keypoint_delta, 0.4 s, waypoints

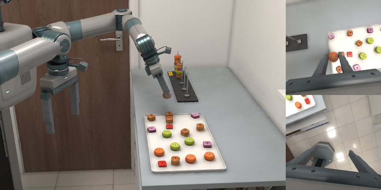R -260 569 1068, 0 100 0, -41 0 -91, 128. L 113 692 1558, 40 92 2, 5 0 -100, 41. Base. Camera 1644, 0 41 91, 100 0 0

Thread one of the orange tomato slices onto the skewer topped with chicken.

R500500500 L526485619501500506502499497 B500500500
